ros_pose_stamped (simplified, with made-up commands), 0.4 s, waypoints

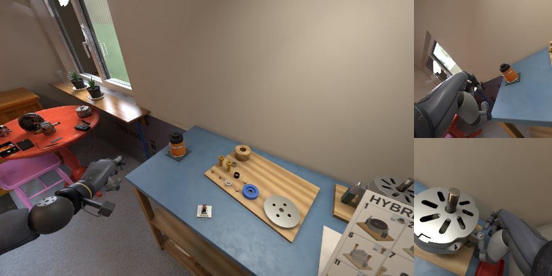R 333 -734 125, 7 11 -99, 76 -65 -2, 15, tips 17 26 106, 17 68 108, 6 44 74, -10 41 65, -21 39 59. L 539 242 177, 56 -12 -82, -80 18 -57, 16, tips 17 -25 106, 17 -68 108, 6 -44 74, -10 -40 66, -22 -39 60. Base. Camera 137 -9 618, 79 -8 -60, -10 -99 0
right_pose: {position: {x: 0.3335, y: -0.7344, z: 0.1246}, orientation: {x: -0.906, y: -0.418, z: -0.056, w: 0.037}}
right_gripper: {position: 0.0151}
right_thumb: {thumb_x: 0.0168, thumb_y: 0.0259, thumb_z: 0.1061}
right_index: {index_x: 0.0172, index_y: 0.0682, index_z: 0.1075}
right_middle: {middle_x: 0.0063, middle_y: 0.0438, middle_z: 0.0738}
right_ring: {ring_x: -0.0100, ring_y: 0.0405, ring_z: 0.0653}
right_little: {little_x: -0.0211, little_y: 0.0388, little_z: 0.0592}
left_pose: {position: {x: 0.5389, y: 0.2425, z: 0.1772}, orientation: {x: -0.598, y: 0.744, z: -0.233, w: 0.187}}
left_gripper: {position: 0.0157}
left_thumb: {thumb_x: 0.0174, thumb_y: -0.0253, thumb_z: 0.1062}
left_index: {index_x: 0.0175, index_y: -0.0680, index_z: 0.1082}
left_middle: {middle_x: 0.0062, middle_y: -0.0439, middle_z: 0.0737}
left_ring: {ring_x: -0.0102, ring_y: -0.0405, ring_z: 0.0657}
left_little: {little_x: -0.0216, little_y: -0.0390, little_z: 0.0600}
base: {forward: 0.0000, left: 0.0000, turn_left: 0.000}

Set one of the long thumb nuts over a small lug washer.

right_pose: {position: {x: 0.3338, y: -0.7339, z: 0.1580}, orientation: {x: -0.906, y: -0.418, z: -0.056, w: 0.036}}
right_gripper: {position: 0.0156}
right_thumb: {thumb_x: 0.0177, thumb_y: 0.0261, thumb_z: 0.1069}
right_index: {index_x: 0.0171, index_y: 0.0682, index_z: 0.1075}
right_ring: {ring_x: -0.0101, ring_y: 0.0403, ring_z: 0.0649}
right_little: {little_x: -0.0217, little_y: 0.0389, little_z: 0.0583}
left_pose: {position: {x: 0.5386, y: 0.2436, z: 0.1769}, orientation: {x: -0.598, y: 0.743, z: -0.233, w: 0.187}}
left_gripper: {position: 0.0158}
left_thumb: {thumb_x: 0.0173, thumb_y: -0.0252, thumb_z: 0.1070}
left_middle: {middle_x: 0.0062, middle_y: -0.0437, middle_z: 0.0730}
left_ring: {ring_x: -0.0103, ring_y: -0.0404, ring_z: 0.0658}
left_little: {little_x: -0.0213, little_y: -0.0391, little_z: 0.0600}
base: {forward: 0.0000, left: 0.0000, turn_left: 0.001}
